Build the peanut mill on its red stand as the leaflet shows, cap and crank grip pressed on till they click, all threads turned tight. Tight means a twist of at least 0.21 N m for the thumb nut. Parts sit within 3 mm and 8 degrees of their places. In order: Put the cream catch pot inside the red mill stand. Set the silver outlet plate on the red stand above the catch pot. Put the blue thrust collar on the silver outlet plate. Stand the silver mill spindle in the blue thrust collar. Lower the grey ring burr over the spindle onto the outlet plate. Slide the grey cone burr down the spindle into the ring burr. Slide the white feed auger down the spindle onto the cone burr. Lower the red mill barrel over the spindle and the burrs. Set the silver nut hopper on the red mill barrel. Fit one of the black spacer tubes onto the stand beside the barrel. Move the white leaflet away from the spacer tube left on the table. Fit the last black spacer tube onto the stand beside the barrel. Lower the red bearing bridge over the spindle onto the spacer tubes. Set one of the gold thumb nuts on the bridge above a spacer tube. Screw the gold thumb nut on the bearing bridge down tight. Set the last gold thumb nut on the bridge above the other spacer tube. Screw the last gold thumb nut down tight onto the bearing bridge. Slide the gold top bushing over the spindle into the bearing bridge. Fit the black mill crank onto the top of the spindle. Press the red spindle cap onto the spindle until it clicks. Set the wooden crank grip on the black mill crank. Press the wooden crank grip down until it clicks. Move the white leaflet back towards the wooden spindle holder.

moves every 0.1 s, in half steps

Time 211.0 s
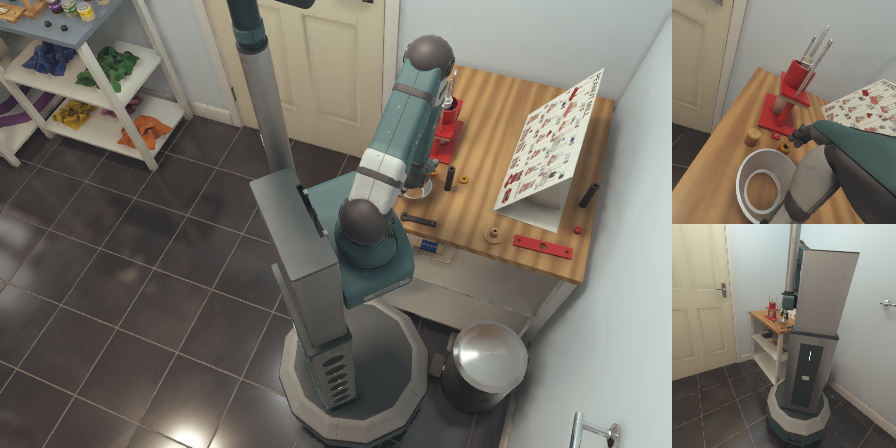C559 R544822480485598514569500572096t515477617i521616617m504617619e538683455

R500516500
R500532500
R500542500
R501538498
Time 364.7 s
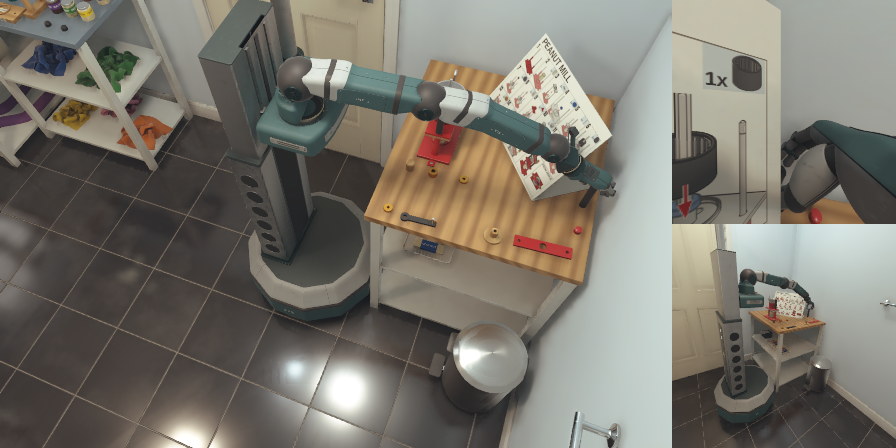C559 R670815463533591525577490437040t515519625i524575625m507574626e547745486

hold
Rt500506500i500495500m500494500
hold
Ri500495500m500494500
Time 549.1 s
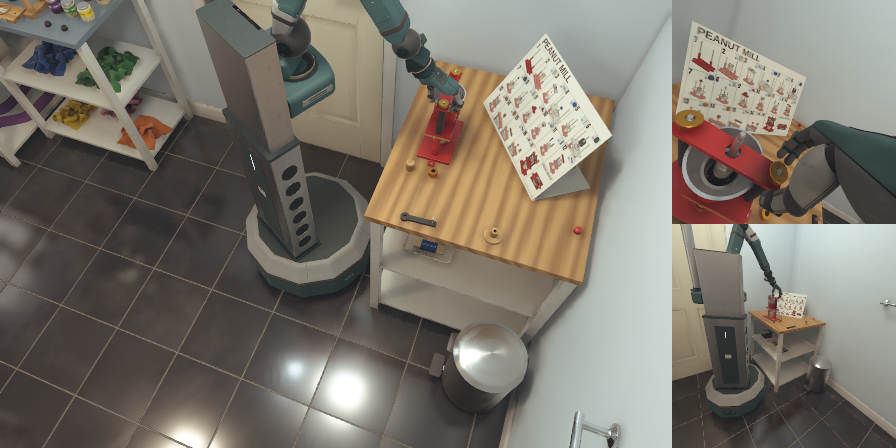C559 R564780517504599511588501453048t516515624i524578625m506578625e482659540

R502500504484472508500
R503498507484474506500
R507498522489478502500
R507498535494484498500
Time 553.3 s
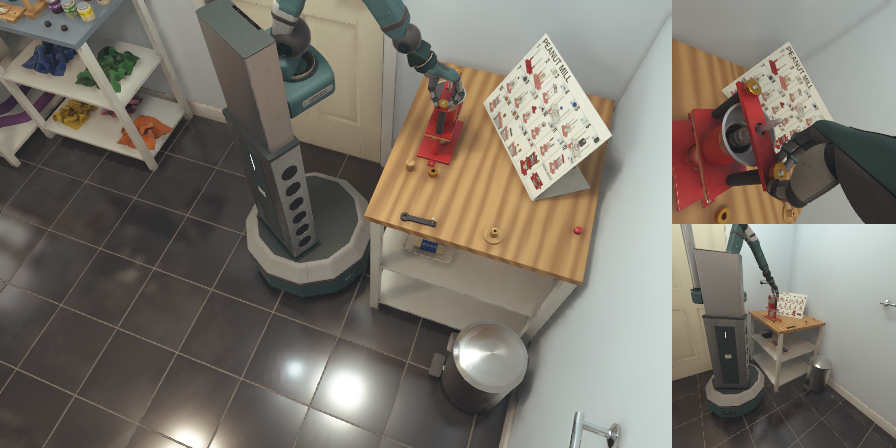C559 R564780518501597474600501506024t514530624i523572625m507566625e482659542

R502500497522530503500
R502500497522530501500
R500500497523530499500t508538482i499482495
R500500497521532498500
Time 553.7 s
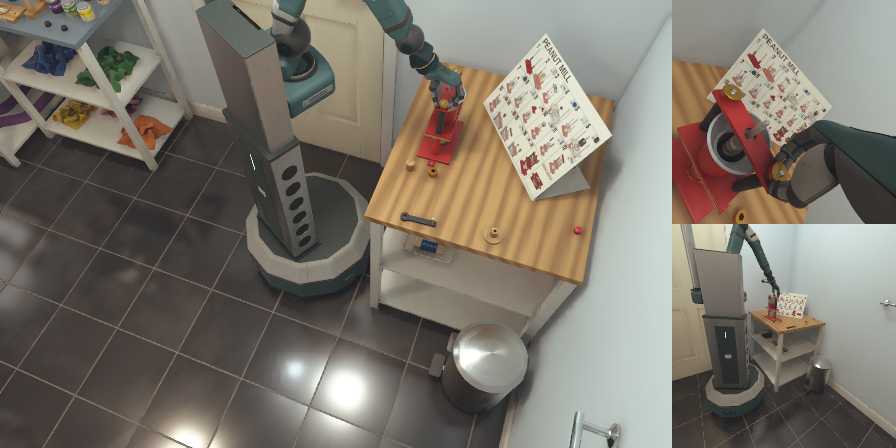C559 R564780518497599489599501485023t511530624i523569625m508566625e482659541

R500500497521532498500
R501500496520530497500
R501502496521530495500t509537481i498490496m497478490
R499502494519530494500
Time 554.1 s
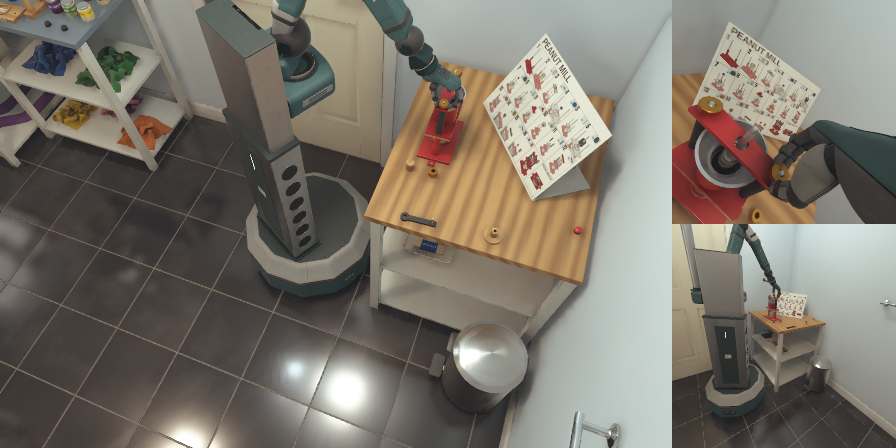C559 R564780518500600503594501465020t510531623i523564624m508567625e482659540

R499502494519530494500t512538482i498491497
R497502493519530491500
R497502493519532491500
R497502493519530491500t514537482i498490497
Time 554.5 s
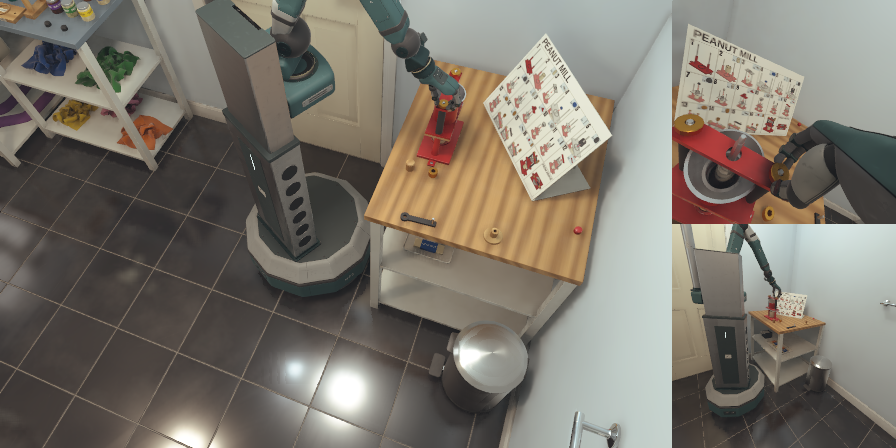C559 R564779518508599515585501447020t509531623i524565624m507567625e482659540

R499502494512520494500
hold
Rt516537482i498489496
hold
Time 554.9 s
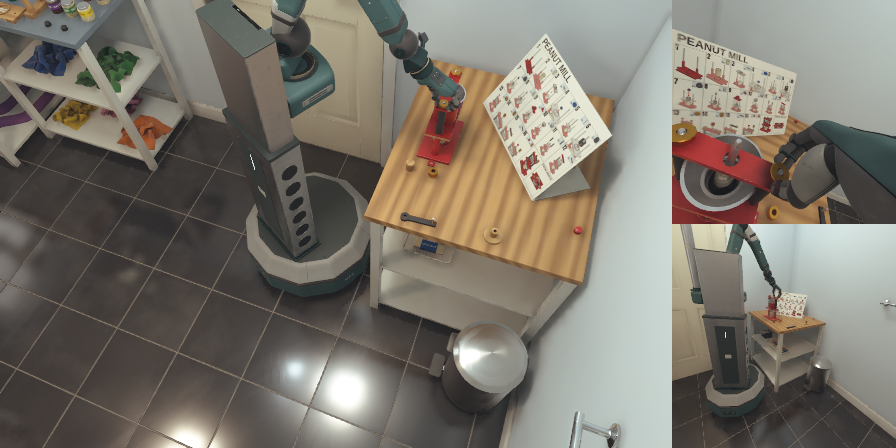C559 R564779518511598518582501442020t510531623i524565624m507567624e481659540

Rt513529488i498491497m498483493
R501502498t504510497i499497499m499494498
Rt499499500i500501500m500501500
Rt499497500i500504500m501503500
Rt500496500i500505500m501505501
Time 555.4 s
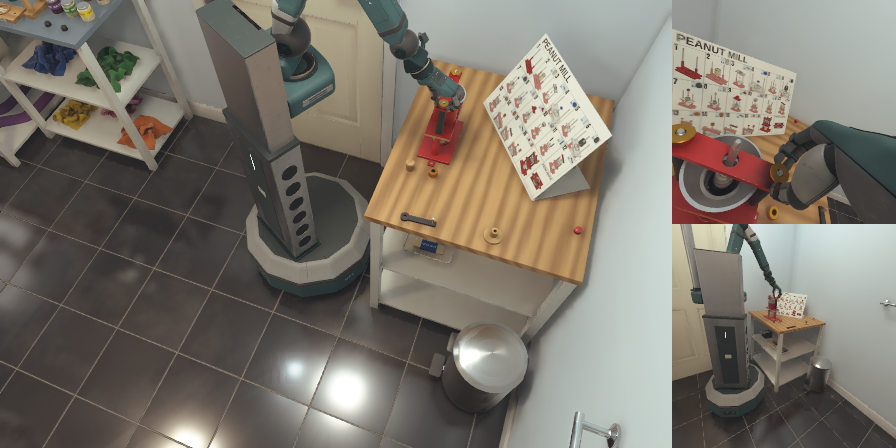C559 R564779517511598518582501442024t509528624i524567624m507568624e482659540

Rt503491500i499509500m500508501
Rt505492501i500505501m500509502
Rt505496501i500501501m500509502
R500500500499498502500m500499500
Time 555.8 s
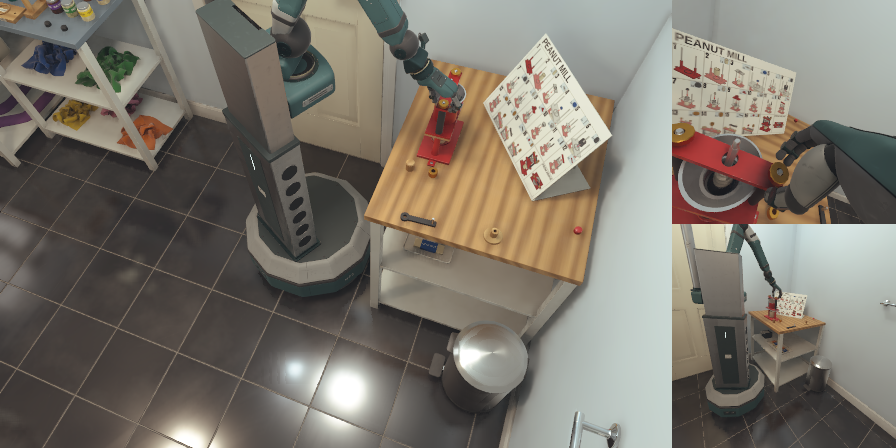C559 R564780517511598518581502442040t513520624i524574625m507577626e482659540

R502500501494488505500
R502500504487478508500
R504500505484472508500m500498500
R502498504481472509500
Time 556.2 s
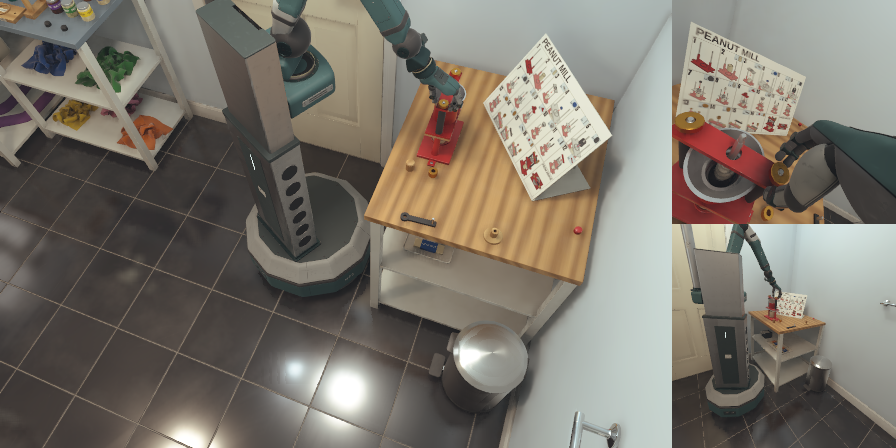C559 R564780518504599511588502453037t514521625i524572625m507573625e482659540

R500498503483472507500
R502500504483472507500
R502500504483470507500
R501500506481470506500
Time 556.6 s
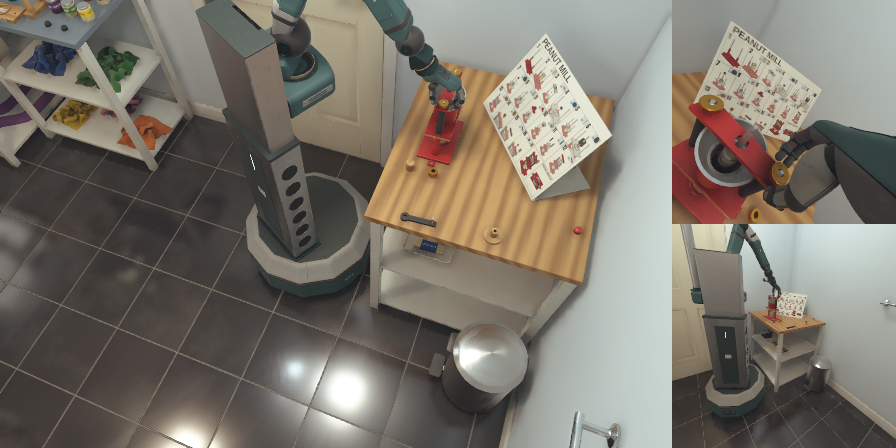C559 R564780518498600499596502471037t514521625i524572625m507573625e482659540

R499500504480470503500
R499500504480472503500
R499500504480472503500
R499500504482474502500
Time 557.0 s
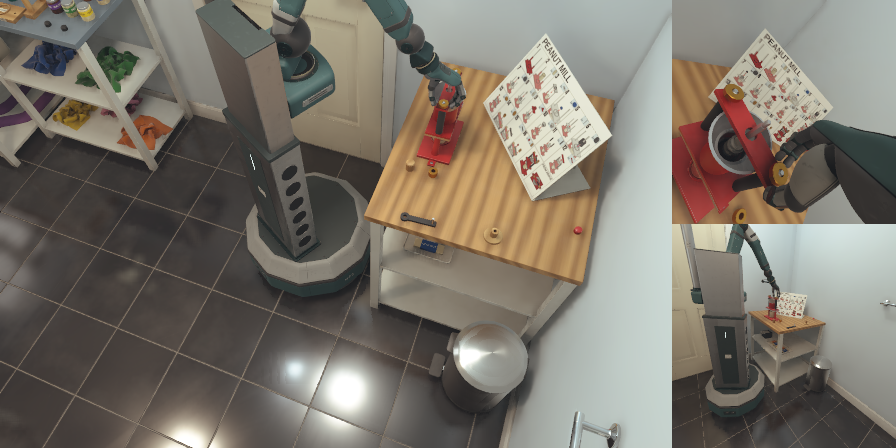C559 R564780518497599484600502492037t514521625i524572625m507573625e482659541

R499500504487482501500
hold
hold
R500502500t501506500i500495500m500495500
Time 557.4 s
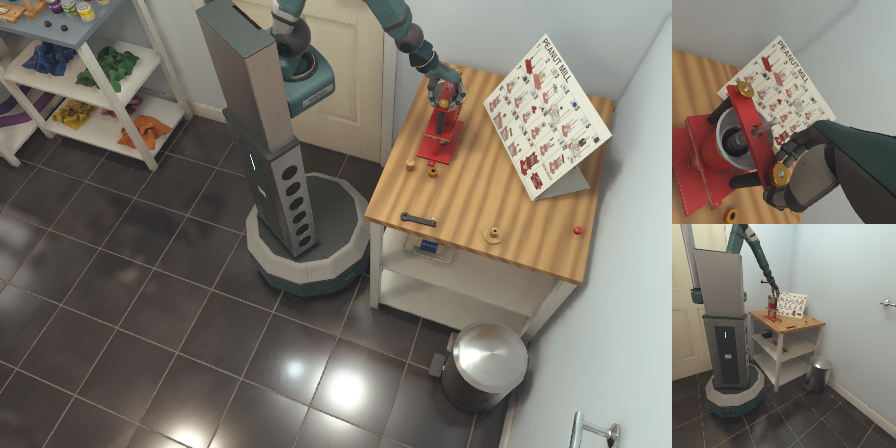C559 R564779518498598479600502500036t514521625i524572625m507573625e482659541

hold
Ri499500500m500495500
Rt500505500m500495500
Rt500499500i500501500m500495500
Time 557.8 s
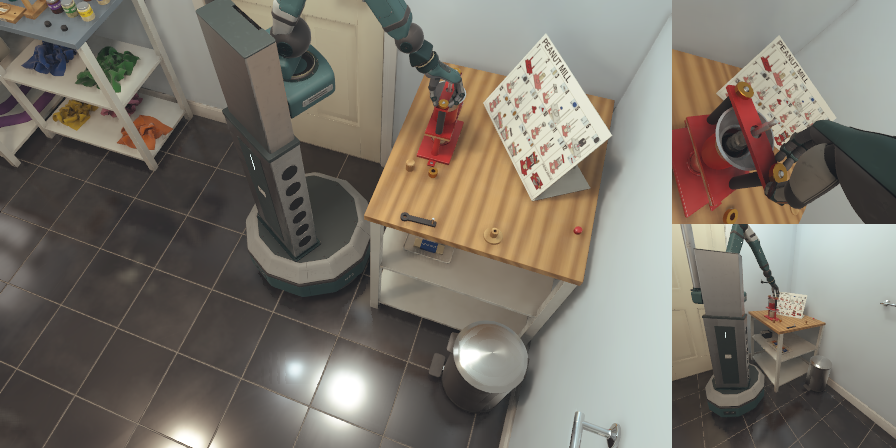C559 R564779518498598479600502500028t515527625i523572626m507567626e482659541

Rt500507498i500494499m499496498
Rt502522492i499486497m499489495
Rt504536485i498480494m499483492
R498502499502502501500t505538483i498478493m499482492
R500500500507510500500t504537483i498477493
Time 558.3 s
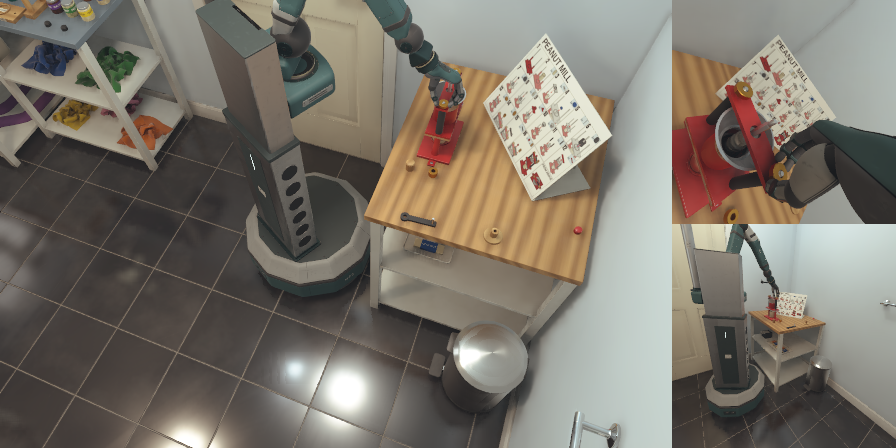C559 R564780518498598480600502498024t517529624i524571626m506565625e482659541

R500500497514520500500t503537483m499482492
R501500496517524500500i497476492
R501500496518526498500
R501500496517526497500
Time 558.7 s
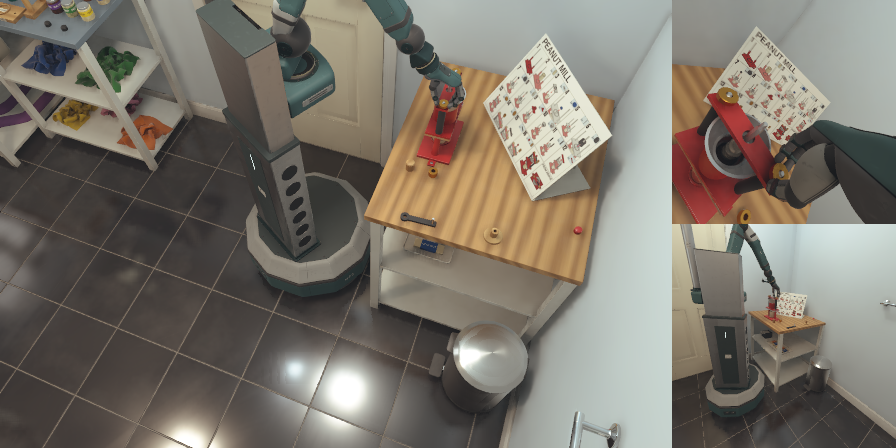C559 R564780518497600492598501481022t515530624i523568625m506566625e482659541

R501500496517526497500i498479493
R499500494517526497500
R499500494518526496500i498486495m499481491
R498500496516526494500
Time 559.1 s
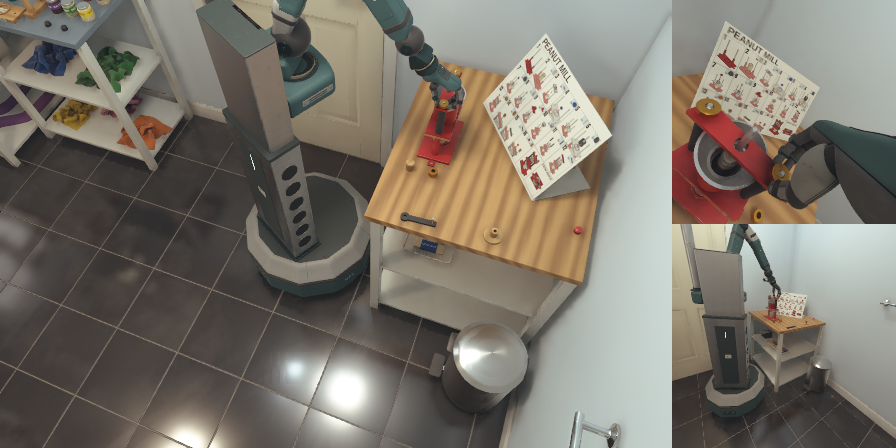C559 R564780518500600504593502464020t511530624i524563624m505567625e482659540

R499500494515524493500
R499500494511516495500t510537483m500479491
hold
hold
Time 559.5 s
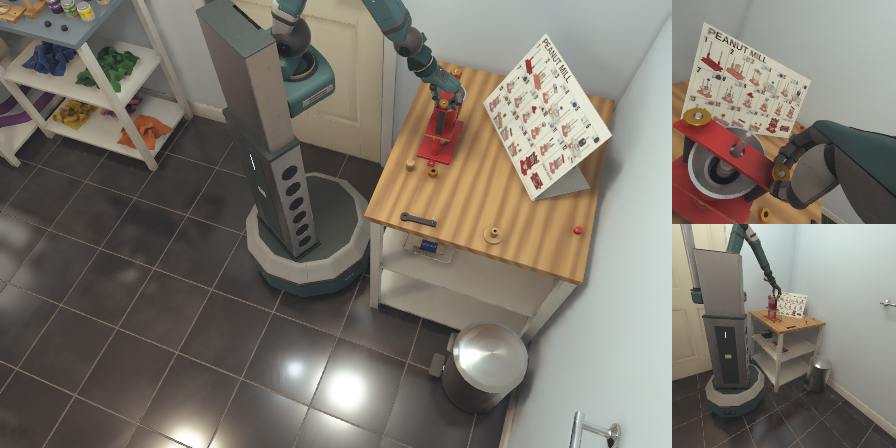C559 R565780518503599510590502456020t510530623i523563624m507567625e482659540

Rt508529489i499491497m499484494
Rt503510497i500497499m499494498
Rt500499500i500501500m499501500
Rt500497500i499503500m500503500
Rt500496500i499505500m500505500
Rt503492500i500509500m500507500
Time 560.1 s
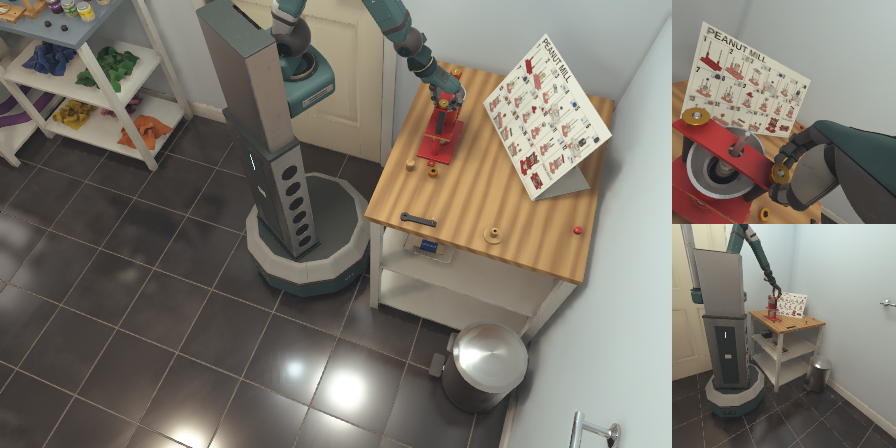C559 R564780518503599510589502455027t510526624i523567624m506570625e482659540

Rt504493501i500509501m500504501
Rt504496501i500503501m500500501
Rm500498500
R500500500495490504500t502501500i500498500
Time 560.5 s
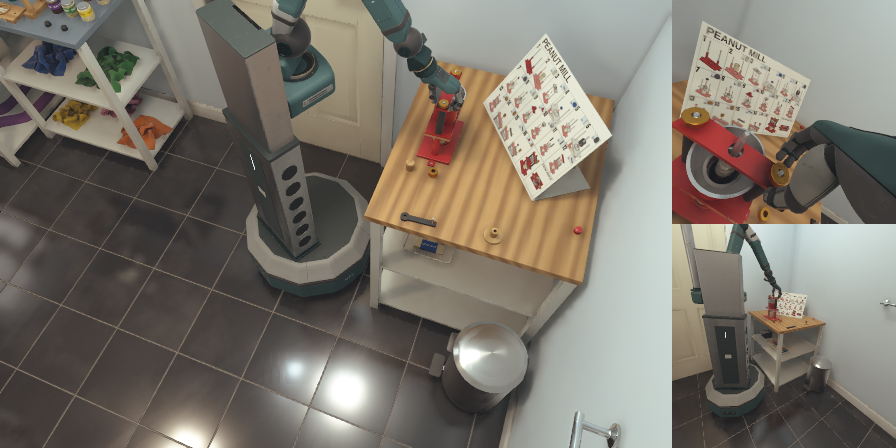C559 R564780518503599510589502455038t514520625i523573625m506573626e482659540

R499500502488480506500t501501500
R500500503484474506500
R502500504484474506500
R502500504484474506500
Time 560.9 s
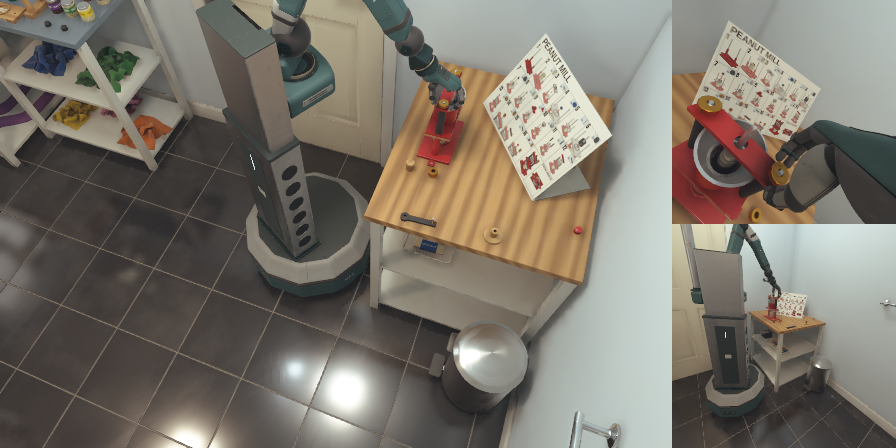C559 R564780518498600500595502470036t515521624i523572625m506572625e482659540

R499500504484474506500
R499500504483474503500
R499500504482474502500
R499500504482474502500
